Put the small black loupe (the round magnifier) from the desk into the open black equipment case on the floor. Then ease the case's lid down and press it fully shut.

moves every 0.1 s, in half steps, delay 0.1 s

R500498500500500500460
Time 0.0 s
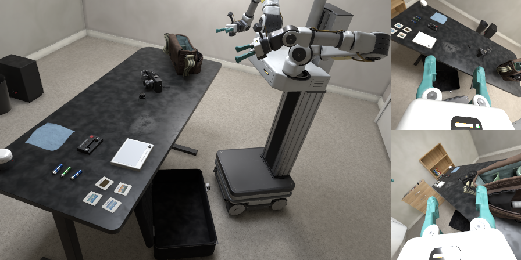C538 R549642686423507437442531575072e603567689 L548608515414550512510493599072e671583506

R493496493499498498460 L490502507
R481494482497494492460 L475506517500502500500e471482485
R462492465496486486500 L452512529499504498500e443458480
R450490449492480481500 L432518542499506498500e416422493
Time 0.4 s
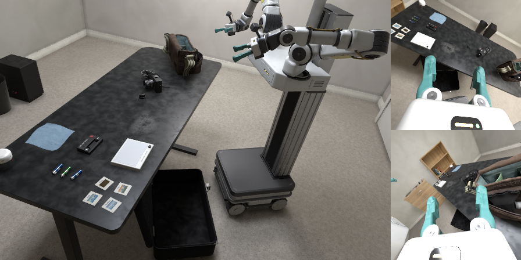C538 R546641682426509433440535572058e600565687 L544610518414550513511493599072e665578503

R440492434491478475460 L418520554496508498500e391390520
R439498425491476472466 L414522559496508498500
R443502420494476473500 L414522559499508498500
R449504416496478472500 L416522558499508498500
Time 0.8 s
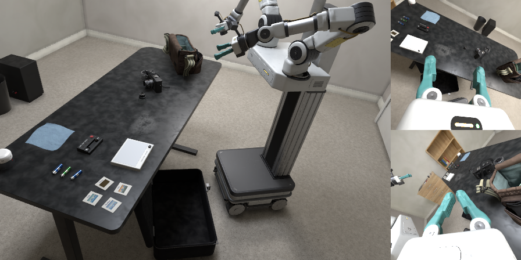C538 R533641667441517421437551558000e591563682 L526615530416552517516495598072e640556510

R455504410499478469500 L418520557497506499500
R460508404501478468500 L418518557497506499500
R467512402502480470500 L419514556497506499500
R474514400503480472500 L418514554496506501500
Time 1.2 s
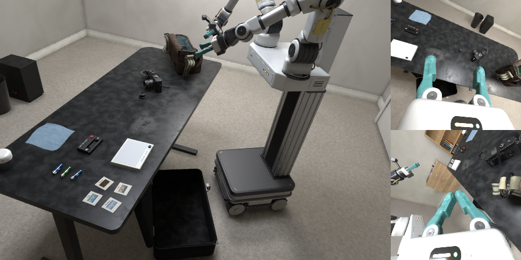C538 R524643648459528413441565548000e581561675 L508619542418554521522496598072e616548524

R482518397506480472500 L420516553496506501500
R489522392507480471500 L418518557497506499500
R495524391510482472500e464502467 L418522557499506498500
R502526391513484472500 L415526556497508499500
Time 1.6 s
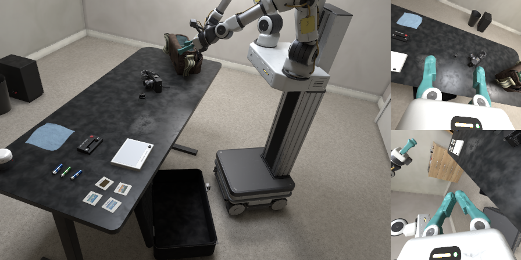C538 R520648625479539410449574544000e573561668 L490624554420555524526497596072e597553529

R510530392516484473500 L417530552496508498500
R518532392517484475500 L418534550496506498500
R523534401518486476500 L419538544497506499500
R529532409517488479500 L424538541497506499500
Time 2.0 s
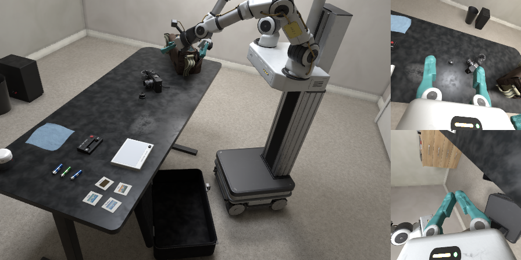C538 R523655603498551414458578547000e565562658 L472631564422557527532499595072e580565531

R529528424516492485500 L437534532497506499500
R522518447512494490500 L455526523
R515510471508496494500 L476514514500502500500
L492506506
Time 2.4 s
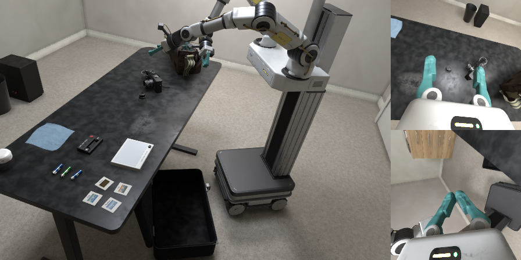C538 R527660591507558419463577552000e561563651 L461637570423558529535500594072e570577532

R504500499 L500500500
R503498501
hold
hold
hold
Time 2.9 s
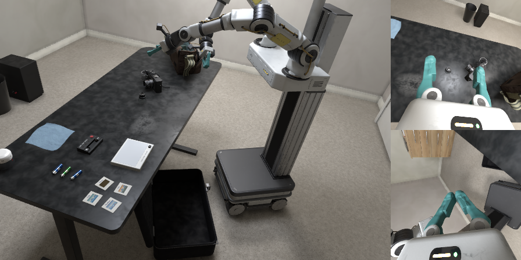C538 R527660591507559419463577553000e561563651 L461637570423558529535500594072e570578532

hold
R504496499 L504496499
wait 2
L503498501
L503498501
hold
R503500498
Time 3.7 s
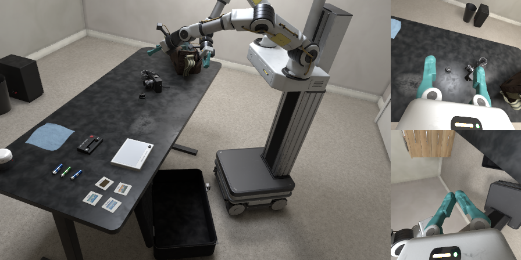C538 R528660591507559419463577552000e562562651 L461637570423558529535500594072e570577532

R508504490501500497500
R514510481503498493500
R520518472506498491500e486506468
R527524465509496489500e484504451
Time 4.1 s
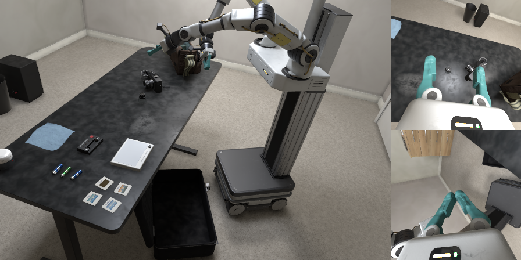C538 R530662588510560421465577554000e560563648 L461637570423558529535500594072e570577532

R535528458511496488500e485504438
R540534455513496487500e487506430
R545538451517496486500e492508419
R547538452518494488500e500508413
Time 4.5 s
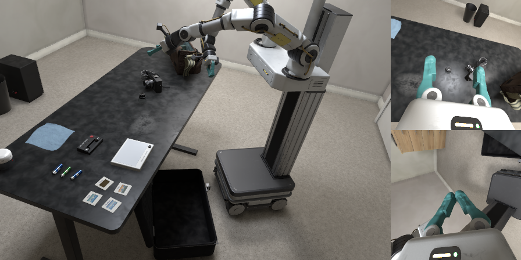C538 R537669578519566427471575560000e557564634 L461637570423558529535500594072e570577532

R551538454521494491500e510506407
R552538456523494495500e520506403
R549534458524496496500e530506404
R546530460522496500500e539506410
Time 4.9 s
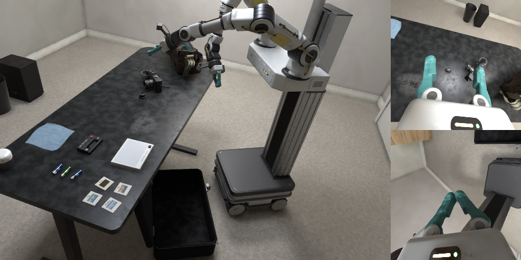C538 R546677570525574437473568568000e559565620 L461637570423558529535500594072e570577532

R542524462519496504500e546506417
R540520466518494505500e551506425
R535514470514496507500e552506434
R529510471513496508500e550504445
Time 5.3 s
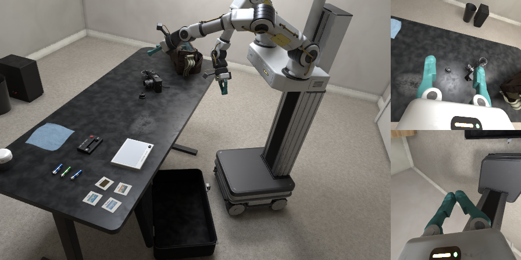C538 R555682562524583449469556576000e571567599 L461637570423558529535500594072e570577532

R524506475510496508500e546504457
R518502481507498507500e538504467
R514500486503498505500e529502478
R509500492502498503500e517502486
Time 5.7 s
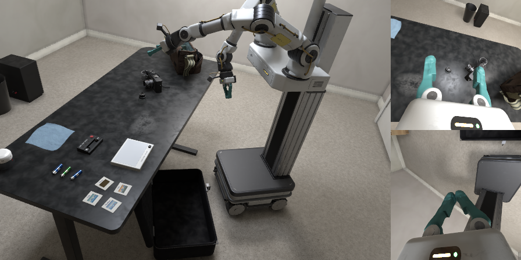C538 R559683557521586454465551579000e579567592 L461637570423558529535500594072e570577532

R505500497
hold
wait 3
R502498503
hold
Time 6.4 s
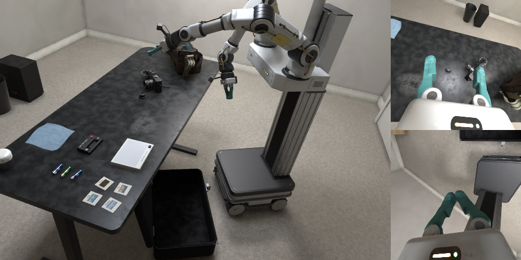C538 R559683557521587455464550579000e580567591 L461637570423558529535500594072e570577532

hold
hold
R501500502 L503500501
R501506502e499510498 L503506501e499508506
R501516502e500520500 L501516502e499518506
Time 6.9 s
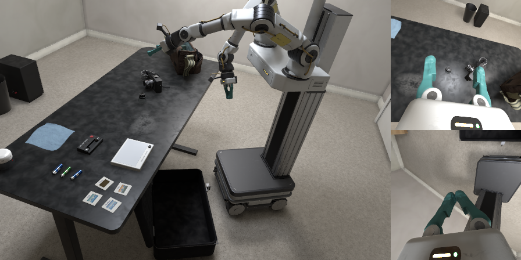C538 R559684557521587455464550579000e580568591 L461637569423558529535500594072e570577532

R501528502e500530500 L502526503e498532501
R501536502e500538500 L501534502e499540498
R503546501e496546498 L503544501e497546499
R503554501e494552494 L503554501e497550502
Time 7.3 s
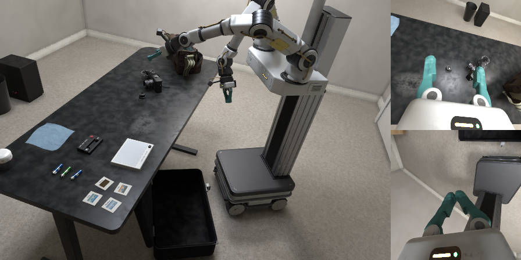C538 R559692557521587455464550579000e580575591 L461645570423558529535500594072e570585533

R501550502e495550496 L503550501e497548502
R500542500e499544498 L502542503e498546501
R500538500e500542500 L502538503e499544498
R503540501e500544500 L503540501e499546498
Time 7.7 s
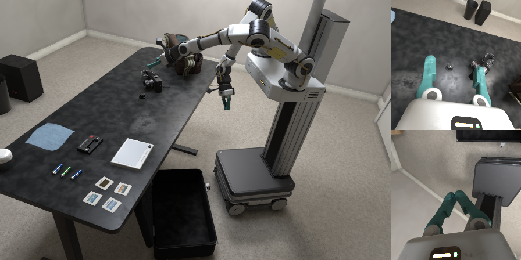C538 R559701557521587455464550579000e579583591 L461654570423557529535500594072e570592533

R501542502e500544500 L503542501e499546498
R501540502e500542500 L501540502e499546498
R501540502e500544500 L501540502e497546499
R501540502e500542500 L503538501e500544500
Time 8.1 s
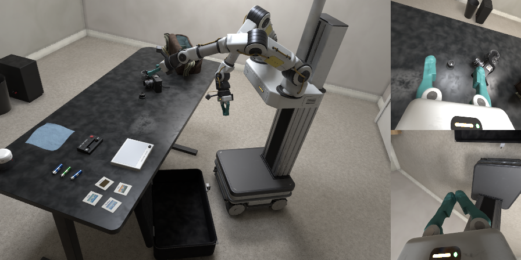C538 R559711557521587455464550579000e580594591 L461664570423558529535500594072e570603533

R501542502e498544501 L503540501e500544500
R503542501e498544501 L503542501e499546498
R503542501e499544498 L501542502e497548499
R500538500e500542500 L501538502e499546498
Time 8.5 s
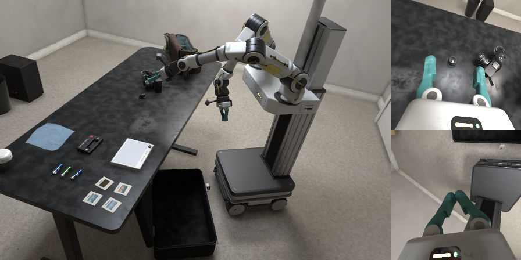C538 R559720557521587455464550579000e580603591 L461673570423558529535500594072e570612533

R500540500e500544500 L501540502e499546498
R501544502e499546498 L503542501e500546500
R501544502e500546500 L503542501e500546500
R501542502e500544500 L502542503e500546500
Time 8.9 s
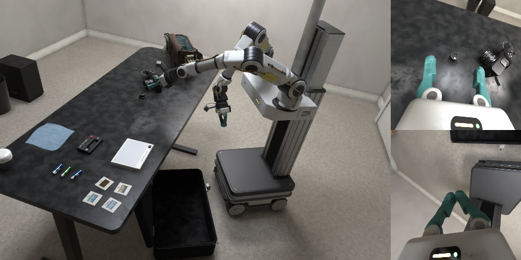C538 R559729557521587455464550579000e580612591 L461682570423557529535500594072e570621533

R501542502e500544500 L502542503e499548498
R503538501e501540502 L501538502e499546498
R503530501e503536505 L502530499e501542497
R500520500e505526504 L503520501e501532497
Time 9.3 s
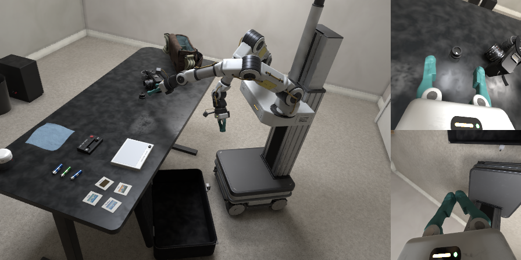C538 R559737557521587455464550579000e580621591 L461691570423558529535500594072e570630533

R501510502 Le501518497
hold
hold
L501500502
hold
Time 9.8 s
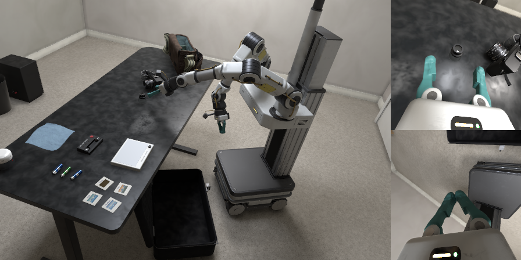C538 R559738557521587455464550579000e581622591 L461692570423558529535500594072e570632532

hold
L490510507500500500489
L476520511
L462532518
L454536521499500503500
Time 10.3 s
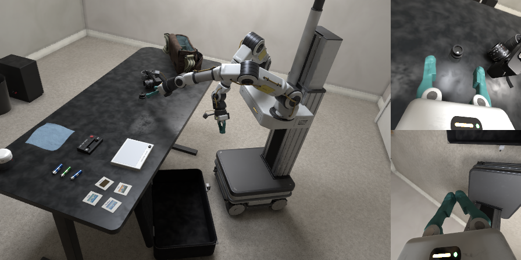C538 R559738557521587455464550579000e581622591 L458695571424558529535500594071e566639534

L454538521
L460534519
L468526514
L475520509
